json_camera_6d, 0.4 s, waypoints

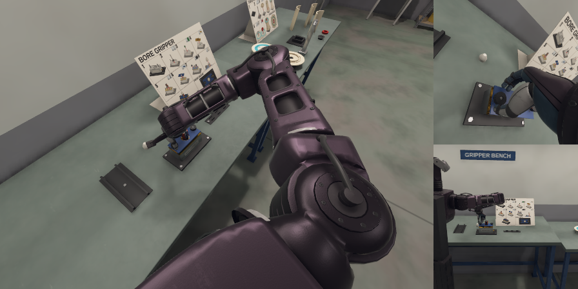R -163 -6 617, 6 63 78, -51 -65 56, 38, tips 13 14 104, 20 65 105, 6 65 105, -8 34 55, -18 33 50. Base. Camera 614, 0 -56 -83
{"arm": {"position": [-0.163, -0.006, 0.617], "rotation": [-0.856, 0.430, -0.286, -0.514, -0.650, 0.561], "gripper": 0.038, "thumb": [0.013, 0.014, 0.104], "index": [0.020, 0.065, 0.105], "middle": [0.006, 0.065, 0.105], "ring": [-0.008, 0.034, 0.055], "little": [-0.018, 0.033, 0.050]}, "base": [0.000, 0.000, 0.000]}

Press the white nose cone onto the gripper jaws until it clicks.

{"arm": {"position": [-0.213, -0.039, 0.603], "rotation": [-0.856, 0.431, -0.285, -0.514, -0.649, 0.561], "gripper": 0.041, "thumb": [0.013, 0.012, 0.104], "index": [0.020, 0.066, 0.105], "middle": [0.006, 0.066, 0.105], "ring": [-0.008, 0.034, 0.056], "little": [-0.018, 0.033, 0.050]}, "base": [0.000, 0.000, 0.000]}
